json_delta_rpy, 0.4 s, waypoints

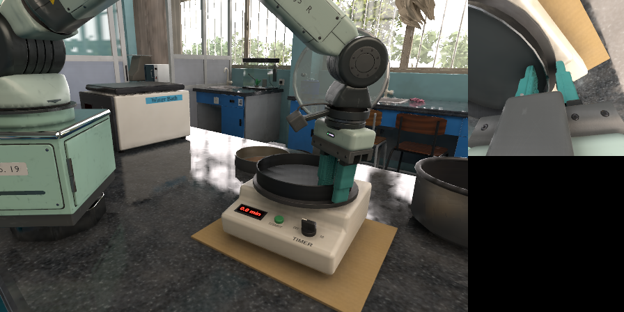R 577 -159 135, -2 6 -100, 34 -94 -7, 30. Camera 368 -636 355, 6 95 -31, 100 -6 1

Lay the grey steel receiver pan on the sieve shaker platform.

{"arm": {"position": {"x": -1.0, "y": -1.1, "z": 31.5}, "rotation": {"roll": -1.3, "pitch": -0.3, "yaw": 0.0}, "grip": 0.77}}
